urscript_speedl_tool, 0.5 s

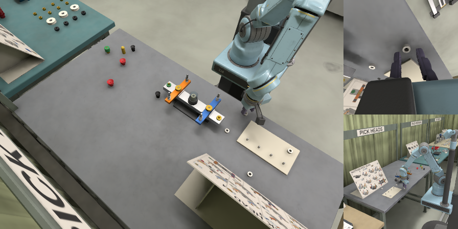R 305 742 450, 0 100 1, 94 0 35, 30. Base. Camera 775, 1 86 50, 100 -1 0

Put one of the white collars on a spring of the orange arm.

speedl(in_tool([-0.001, 0.004, 0.031, 0.00, 0.00, 0.00]), a=5)
rq_move(147)
set_base([0.000, 0.000, 0.000])
